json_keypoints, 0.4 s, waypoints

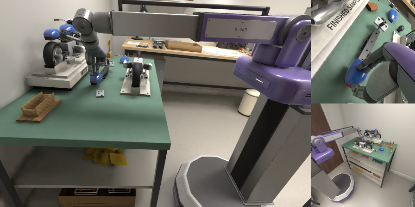R 816 -87 939, 1 13 -99, -9 -99 -13, 33, tips 15 25 122, 24 72 124, 6 73 124, -9 32 79, -18 32 71. Base. Camera 603 656 1201, -11 -87 -48, -99 7 11
{"arm": {"points": [814.5, -102.5, 1058.0, 818.5, -60.6, 942.6, 813.6, -112.5, 935.6], "thumb": [15.2, 24.9, 122.2], "index": [24.0, 71.9, 123.6], "middle": [6.4, 73.0, 124.3], "ring": [-8.8, 31.9, 78.5], "little": [-18.3, 32.4, 70.5]}, "base": [0.0, 0.0, 0.000]}

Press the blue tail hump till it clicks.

{"arm": {"points": [813.4, -116.8, 1076.0, 817.8, -67.5, 963.8, 813.2, -116.5, 953.4], "thumb": [15.3, 24.9, 122.2], "index": [24.1, 70.3, 123.5], "middle": [6.4, 70.6, 123.8], "ring": [-8.0, 31.1, 78.0], "little": [-18.0, 32.7, 71.2]}}
